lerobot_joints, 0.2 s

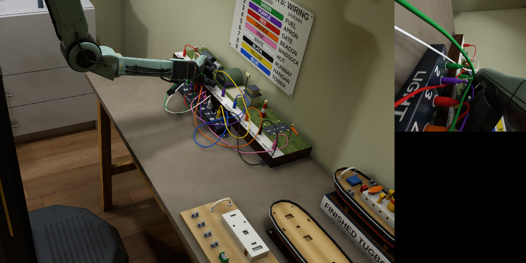R joints -2 6 70 67 -27 -134, 691 102 57, 79 -15 -59, 30 94 15, 0, tips 16 45 128, 24 67 132, 8 54 76, -13 51 67. Torso joints 792. Base. Camera -91 -1141 916, 41 69 -60, 89 -44 10
{"j1.pos": -2.2, "j2.pos": 6.3, "j3.pos": 70.0, "j4.pos": 66.6, "j5.pos": -26.9, "j6.pos": -133.8, "grip.pos": 0, "thumb_x.pos": 15.7, "thumb_y.pos": 44.6, "thumb_z.pos": 128.4, "index_x.pos": 24.5, "index_y.pos": 67.0, "index_z.pos": 131.7, "middle_x.pos": 8.3, "middle_y.pos": 54.3, "middle_z.pos": 75.9, "ring_x.pos": -13.4, "ring_y.pos": 51.4, "ring_z.pos": 67.1, "t1.pos": 791.9, "forward.pos": 0.0, "left.pos": 0.0, "turn_left.pos": 0.0}

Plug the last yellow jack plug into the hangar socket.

{"j1.pos": -2.4, "j2.pos": 5.7, "j3.pos": 71.6, "j4.pos": 64.4, "j5.pos": -27.1, "j6.pos": -131.6, "grip.pos": 0, "thumb_x.pos": 20.8, "thumb_y.pos": 42.6, "thumb_z.pos": 126.8, "index_x.pos": 24.6, "index_y.pos": 69.5, "index_z.pos": 129.1, "middle_x.pos": 8.3, "middle_y.pos": 52.2, "middle_z.pos": 84.5, "ring_x.pos": -13.4, "ring_y.pos": 49.2, "ring_z.pos": 75.3, "t1.pos": 791.7, "forward.pos": 0.0, "left.pos": 0.0, "turn_left.pos": 0.0}
